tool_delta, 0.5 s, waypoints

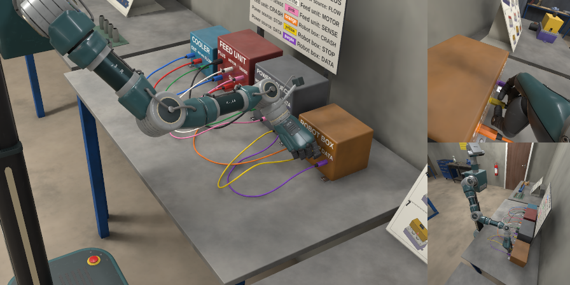R 266 943 1311, 36 91 21, 51 -1 -86, 5, tips 16 33 106, 18 60 109, 6 46 62, -10 43 56, -22 42 51. Base. Camera 989, 0 57 82, 100 0 0

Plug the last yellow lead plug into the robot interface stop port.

R471499439500500500506t501496500i500505499m500499509r500498508l500498505 B500500499
